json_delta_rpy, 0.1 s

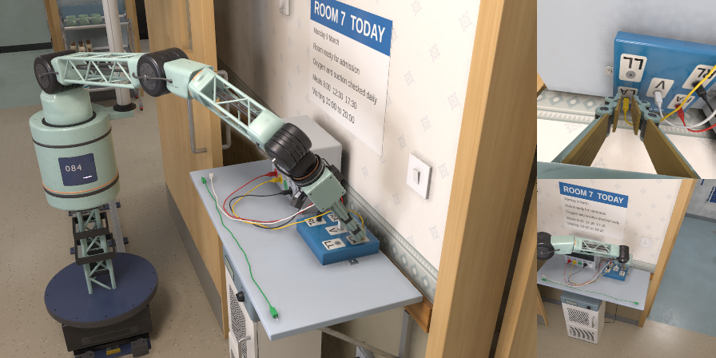R 1006 703 74, -1 57 -82, -100 0 1, 21. Camera 2124 82 883, -84 28 -46, 33 94 -2

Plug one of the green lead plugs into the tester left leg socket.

{"arm": {"position": {"x": -0.6, "y": -7.1, "z": 6.1}, "grip": 0.15}}
